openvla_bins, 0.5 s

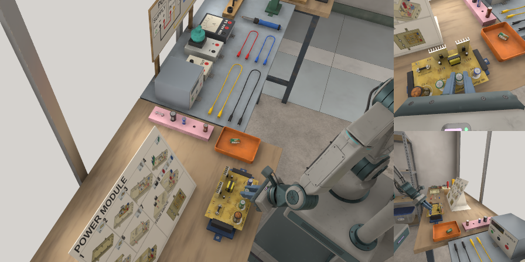R 163 198 1182, -57 7 82, 61 -63 48, 17. Camera 1140, 5 -58 -82

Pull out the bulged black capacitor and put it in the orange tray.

131 124 119 128 128 127 73
